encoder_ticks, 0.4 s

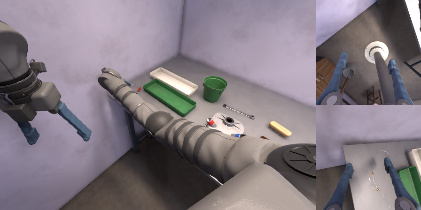R joints 55 -7 -13 42 3 -79 21, 822 -187 50, 57 -29 -77, 19 -86 47, 96. L joints 112 32 -95 116 -104 107 -155, 415 83 288, 0 0 -100, -41 -91 0, 124. Camera 92 -39 630, 62 -34 -70, -48 -88 0
2671,1973,1894,2529,2079,1146,2283,96,3326,2412,967,3365,865,3264,279,124

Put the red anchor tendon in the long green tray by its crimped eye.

2660,2070,1802,2597,2166,1229,1944,52,3326,2412,967,3365,865,3264,279,124
